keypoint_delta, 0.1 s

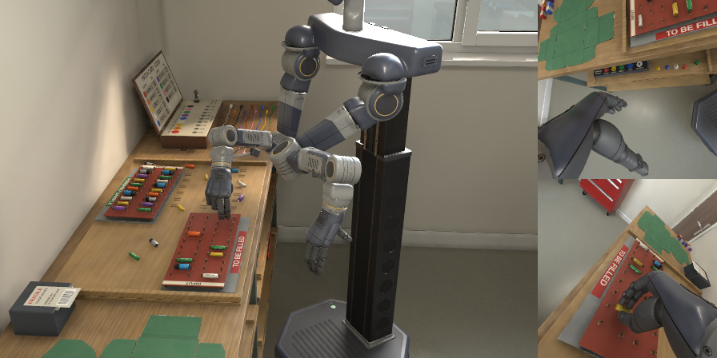R -140 889 1554, 1 100 1, -7 1 -100, 7, tips 15 35 124, 24 57 125, 6 58 125, -10 41 60, -21 40 54. L 149 831 1249, 37 91 20, 80 -42 43, 96, tips 15 12 123, 21 -106 124, 4 -106 125, -13 -107 122, -28 -104 102. Base. Camera 965, 0 44 90, 100 1 0

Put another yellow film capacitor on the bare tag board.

R500504500499499493500499506t500505499i500497499m500499500r500499500l500500500 L500500500 B500500500
